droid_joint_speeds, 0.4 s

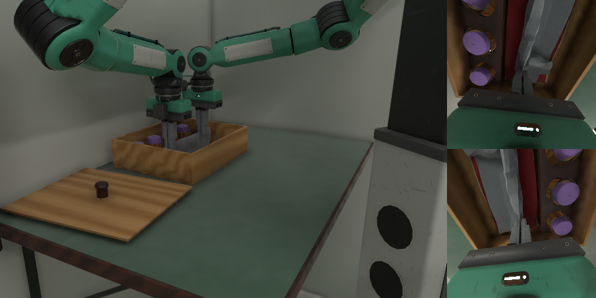R joints 45 -7 -73 52 42 -78 -69, 559 118 66, 0 0 -100, 80 60 0, 2. L joints 23 41 -56 98 43 -79 -7, 462 249 65, -1 0 -100, -81 -59 1, 2. Torso joints 840. Base. Camera -481 544 371, 86 -41 -31, -43 -90 1

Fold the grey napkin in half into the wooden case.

[0.04, -0.19, 0.02, -0.44, 0.02, 0.19, -0.16, 0.98, 0.03, -0.04, 0.00, -0.20, 0.02, 0.10, -0.12, 0.98, 0.000, 0.000, 0.000, 0.000]
